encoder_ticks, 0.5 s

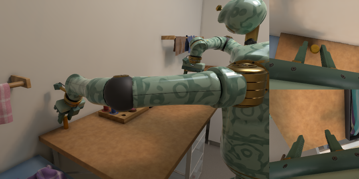R joints 131 55 -102 136 -110 103 -43, 387 -205 1002, 14 0 -99, 99 -1 14, 55. L joints 100 46 -96 66 -118 58 9, 731 379 907, 58 0 -81, -2 -100 -1, 33. Torso joints 244. Base. Camera 48 774 1238, 58 -77 -26, -80 -60 -1
3543,2679,884,3596,801,3215,1562,55,3188,2577,959,2800,702,2711,2149,33,244,0,0,2048

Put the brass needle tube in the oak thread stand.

3543,2679,884,3596,801,3215,1562,55,3184,2576,960,2798,701,2707,2150,0,244,0,0,2048
